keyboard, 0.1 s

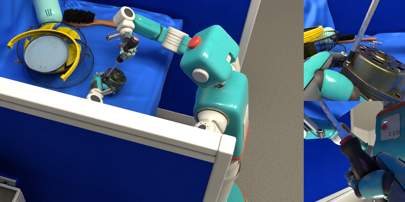R -41 1255 1079, -35 -27 -90, 71 54 -44, 0, tips 10 32 77, 14 31 79, 3 25 76, -8 31 78, -18 31 71. L -94 1419 1099, 55 62 55, 52 26 -81, 63, tips 8 14 78, 15 -66 83, 3 -65 83, -8 -72 79, -18 -60 72. Camera 1457, 4 81 58, 100 -4 0

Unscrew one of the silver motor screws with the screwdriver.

R> d1 r2 w1 index 0 0 1 little -1 0 0 L> x9
